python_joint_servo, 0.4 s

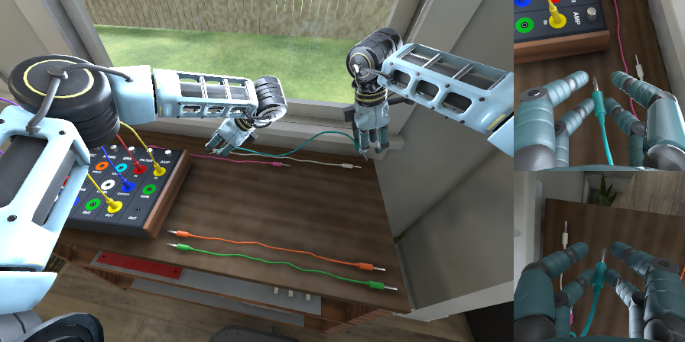R joints 103 23 -98 70 -94 102 37, 577 -190 186, 6 -32 -94, -99 -13 -2, 23, tips 19 -19 131, 19 19 131, -19 13 134, -19 -12 134. L joints 106 18 -113 81 -100 104 50, 549 199 149, 15 63 -76, 99 -16 5, 23, tips 19 20 131, 19 -19 131, -19 -13 133, -19 12 134. Torso joints 599. Base. Camera 132 14 537, 66 12 -75, 18 -98 0
right.servo_j([1.793, 0.401, -1.703, 1.214, -1.648, 1.787, 0.638])
right.gripper.move(0.023)
right.move_thumb(0.019, -0.019, 0.131)
right.move_index(0.019, 0.019, 0.131)
right.move_middle(-0.019, 0.013, 0.134)
right.move_ring(-0.019, -0.012, 0.134)
left.servo_j([1.843, 0.312, -1.974, 1.414, -1.751, 1.815, 0.868])
left.gripper.move(0.023)
left.move_thumb(0.019, 0.020, 0.131)
left.move_index(0.019, -0.019, 0.131)
left.move_middle(-0.019, -0.013, 0.133)
left.move_ring(-0.019, 0.012, 0.134)
torso.move(0.599)
base.move(0.000, 0.000, 0.000)

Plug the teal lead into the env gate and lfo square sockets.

right.servo_j([1.864, 0.506, -1.462, 1.228, -1.380, 1.817, 0.520])
right.move_thumb(0.019, -0.020, 0.131)
right.move_index(0.019, 0.020, 0.131)
right.move_middle(-0.019, -0.006, 0.126)
right.move_ring(-0.019, 0.004, 0.127)
left.servo_j([2.028, 0.675, -1.669, 1.756, -1.295, 1.749, 1.160])
left.move_thumb(0.019, 0.019, 0.131)
left.move_middle(-0.019, 0.005, 0.126)
left.move_ring(-0.019, -0.004, 0.127)
